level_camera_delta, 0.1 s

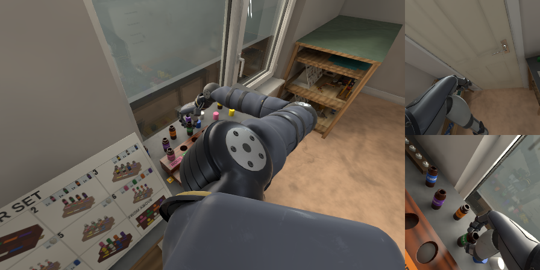R -63 561 603, 0 100 0, -92 0 39, 23, tips 15 27 124, 24 64 125, 6 65 125, -9 41 57, -21 41 52. L -452 148 -305, 0 100 0, 97 0 -22, 96, tips 15 12 123, 21 -106 124, 4 -106 125, -13 -107 122, -28 -104 102. Base. Head -77 46. Camera 623, 0 72 69, 100 0 0

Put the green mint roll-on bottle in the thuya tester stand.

R499468493500493500485t501514496i499493498m500492497r499501499l500500499 L500500500 E500500
